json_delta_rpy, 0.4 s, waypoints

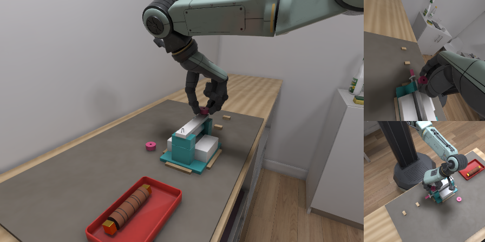R 716 -114 127, 1 0 -100, -69 -72 0, 21, tips 19 36 148, 31 76 149, 7 76 149, -13 52 67. Camera 522 415 334, 41 -82 -41, -89 -46 2

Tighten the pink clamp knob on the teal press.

{"arm": {"position": {"x": -0.2, "y": -0.4, "z": 1.1}, "rotation": {"roll": 0.3, "pitch": 0.5, "yaw": -2.7}, "grip": 0.06, "thumb": {"thumb_x": 3.4, "thumb_y": 12.6, "thumb_z": -3.0}, "index": {"index_x": -1.0, "index_y": -6.1, "index_z": -1.3}, "middle": {"middle_x": 0.8, "middle_y": -4.1, "middle_z": -0.9}, "ring": {"ring_x": 0.0, "ring_y": 0.0, "ring_z": -0.1}}}
